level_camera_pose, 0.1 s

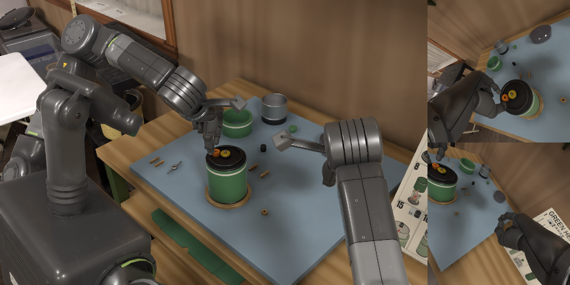R 188 560 586, -1 100 0, 33 1 94, 0, tips 33 78 95, 29 109 121, 5 40 64, -10 38 59, -22 37 54. L -36 583 796, 0 100 0, -30 0 -95, 10, tips 15 -29 124, 15 -65 125, 6 -43 74, -10 -40 66, -22 -39 60. Base. Camera 745, -4 59 81, 100 6 0
R547640396499600500533501594000t500500500i500500500m500500500r500500500l500500500 L491646449500600500470500405010t500500500i500500500m500500500r500500500l500500500 B500500500

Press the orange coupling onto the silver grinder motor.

Rt501500500i500501500r500499500 L491647449500600500465500406011
